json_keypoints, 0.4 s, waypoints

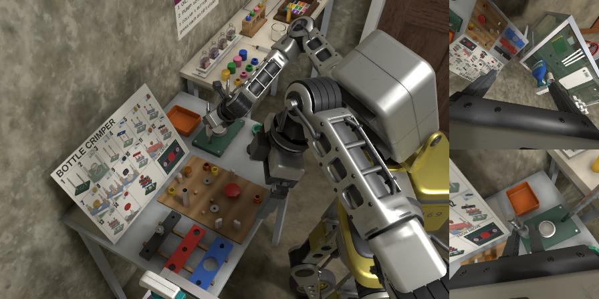R 417 -433 927, 45 -46 -77, -72 -69 0, 20. L 316 119 1349, 29 0 -96, 0 100 -1, 110. Base. Camera 386 533 1953, -1 -63 -78, -100 3 0
{"right": {"points": [363.1, -377.5, 1018.9, 431.0, -419.4, 927.1, 402.2, -447.0, 927.0]}, "left": {"points": [281.0, 119.9, 1463.6, 315.8, 184.3, 1348.4, 316.4, 54.3, 1349.3]}, "base": [0.0, 0.0, 0.000]}

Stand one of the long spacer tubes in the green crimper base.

{"right": {"points": [363.2, -377.5, 972.1, 427.4, -422.7, 880.2, 406.0, -443.3, 880.1]}, "left": {"points": [281.2, 120.1, 1463.7, 316.0, 184.5, 1348.5, 316.6, 54.5, 1349.4]}, "base": [0.0, 0.1, 0.000]}
